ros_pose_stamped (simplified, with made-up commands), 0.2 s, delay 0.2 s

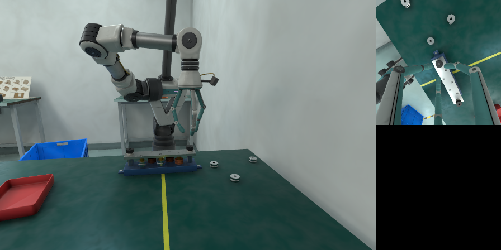R 658 -82 142, 0 0 -100, 35 -94 0, 37, tips 0 -25 199, 21 12 200, -21 12 200. Base. Camera 1295 -349 329, -90 37 -24, 38 93 0
pose: {position: {x: 0.6576, y: -0.0820, z: 0.1422}, orientation: {x: -0.984, y: -0.178, z: 0.000, w: 0.001}}
gripper: {position: 0.0367}
thumb: {thumb_x: 0.0000, thumb_y: -0.0252, thumb_z: 0.1993}
index: {index_x: 0.0214, index_y: 0.0121, index_z: 0.1997}
middle: {middle_x: -0.0214, middle_y: 0.0121, middle_z: 0.1997}
base: {forward: 0.0000, left: 0.0000, turn_left: 0.000}

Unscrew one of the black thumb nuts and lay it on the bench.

pose: {position: {x: 0.6599, y: -0.0827, z: 0.1180}, orientation: {x: -1.000, y: -0.021, z: 0.003, w: -0.002}}
gripper: {position: 0.0372}
thumb: {thumb_x: 0.0000, thumb_y: -0.0253, thumb_z: 0.1996}
index: {index_x: 0.0216, index_y: 0.0122, index_z: 0.1998}
middle: {middle_x: -0.0216, middle_y: 0.0121, middle_z: 0.1998}
base: {forward: 0.0001, left: -0.0003, turn_left: 0.000}
